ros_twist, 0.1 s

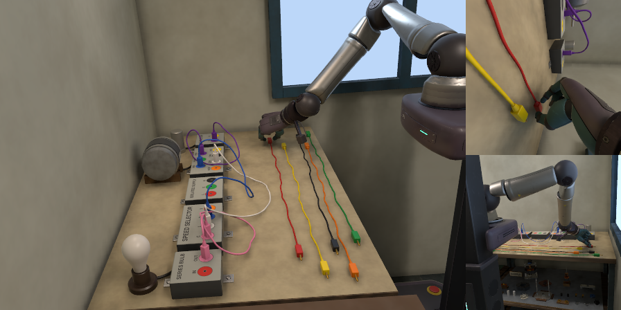R 463 -431 18, -1 -70 -71, 100 -1 1, 11, tips 14 28 124, 15 65 125, 6 44 74, -10 40 66, -21 39 60. Base. Camera 600 985 580, 0 -92 -40, -100 3 -8

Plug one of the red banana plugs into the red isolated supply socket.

twist: {linear: {x: 0.000, y: 0.000, z: 0.000}, angular: {x: -0.03, y: 0.02, z: 0.00}}
gripper: {position: 0.011}
thumb: {thumb_x: 0.000, thumb_y: 0.000, thumb_z: 0.000}
index: {index_x: 0.000, index_y: 0.000, index_z: 0.000}
middle: {middle_x: 0.000, middle_y: 0.000, middle_z: 0.000}
ring: {ring_x: 0.000, ring_y: 0.000, ring_z: 0.000}
little: {little_x: 0.000, little_y: 0.000, little_z: 0.000}
cmd_vel: {linear: {x: 0.000, y: 0.000}, angular: {z: 0.00}}
